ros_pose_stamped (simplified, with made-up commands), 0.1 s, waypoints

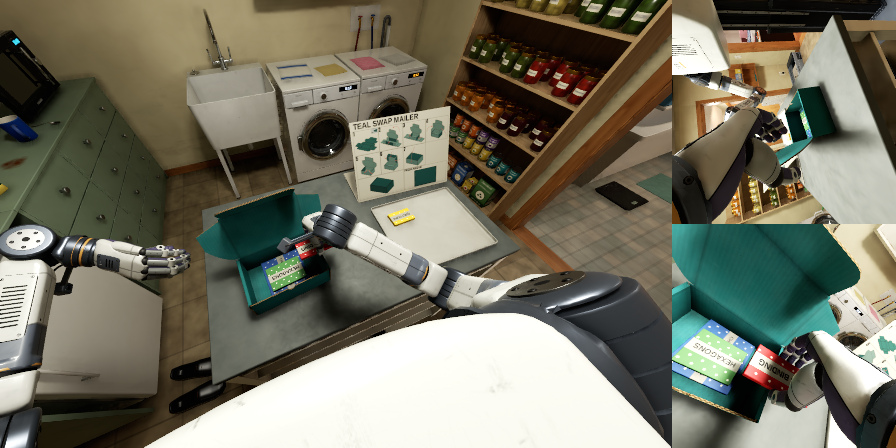R 463 -108 133, -1 0 -100, 100 5 -1, 50, tips 14 14 124, 21 79 126, 4 80 125, -13 80 122, -27 75 109. L 528 235 184, 40 -68 -62, 86 51 0, 57, tips 15 -11 125, 21 -83 125, 4 -83 125, -12 -83 122, -27 -86 109. Base. Head -23 53. Camera 119 -29 682, 56 -23 -80, -39 -92 0
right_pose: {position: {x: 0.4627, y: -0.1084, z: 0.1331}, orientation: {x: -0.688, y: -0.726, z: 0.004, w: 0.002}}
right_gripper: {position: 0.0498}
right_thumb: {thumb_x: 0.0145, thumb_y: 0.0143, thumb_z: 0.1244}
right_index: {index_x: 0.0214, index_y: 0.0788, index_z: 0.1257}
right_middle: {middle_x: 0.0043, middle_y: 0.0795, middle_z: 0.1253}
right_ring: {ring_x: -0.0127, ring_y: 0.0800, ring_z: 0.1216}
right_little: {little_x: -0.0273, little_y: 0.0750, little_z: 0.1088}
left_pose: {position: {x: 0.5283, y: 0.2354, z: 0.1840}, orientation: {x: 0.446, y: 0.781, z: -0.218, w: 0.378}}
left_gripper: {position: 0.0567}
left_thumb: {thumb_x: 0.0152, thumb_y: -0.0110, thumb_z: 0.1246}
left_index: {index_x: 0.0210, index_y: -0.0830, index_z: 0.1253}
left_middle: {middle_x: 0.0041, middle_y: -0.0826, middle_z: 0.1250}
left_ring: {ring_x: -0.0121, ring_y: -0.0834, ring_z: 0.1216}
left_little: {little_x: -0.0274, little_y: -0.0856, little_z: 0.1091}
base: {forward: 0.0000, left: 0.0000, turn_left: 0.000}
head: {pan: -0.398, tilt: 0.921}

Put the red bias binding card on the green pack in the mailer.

right_pose: {position: {x: 0.4596, y: -0.0122, z: 0.1285}, orientation: {x: -0.679, y: -0.734, z: 0.002, w: 0.002}}
right_gripper: {position: 0.0342}
right_thumb: {thumb_x: 0.0155, thumb_y: 0.0353, thumb_z: 0.1204}
right_index: {index_x: 0.0208, index_y: 0.0669, index_z: 0.1233}
right_middle: {middle_x: 0.0038, middle_y: 0.0723, middle_z: 0.1234}
right_ring: {ring_x: -0.0127, ring_y: 0.0775, ring_z: 0.1213}
right_little: {little_x: -0.0272, little_y: 0.0749, little_z: 0.1088}
left_pose: {position: {x: 0.5287, y: 0.2353, z: 0.1839}, orientation: {x: 0.445, y: 0.783, z: -0.216, w: 0.378}}
left_gripper: {position: 0.0555}
left_thumb: {thumb_x: 0.0154, thumb_y: -0.0108, thumb_z: 0.1246}
left_index: {index_x: 0.0210, index_y: -0.0832, index_z: 0.1253}
left_ring: {ring_x: -0.0121, ring_y: -0.0836, ring_z: 0.1216}
left_little: {little_x: -0.0279, little_y: -0.0853, little_z: 0.1090}
base: {forward: 0.0000, left: -0.0001, turn_left: 0.000}
head: {pan: -0.400, tilt: 0.920}
